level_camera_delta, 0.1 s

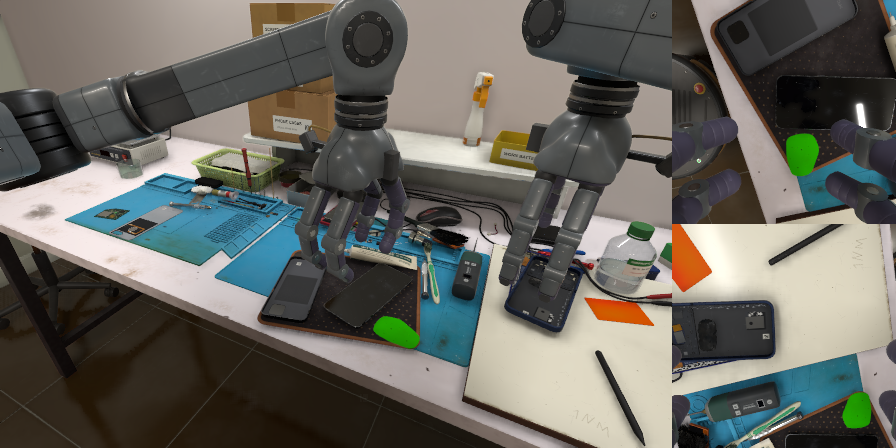R 282 265 403, 0 100 0, -63 0 -77, 151, tips 22 -88 176, 22 88 176, -22 87 176, -22 -88 176. L 28 285 418, 0 100 0, 66 0 75, 68, tips 22 43 172, 22 -44 173, -22 -43 172, -22 43 172. Camera 422, 0 50 87, 100 -1 0

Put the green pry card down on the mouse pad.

done
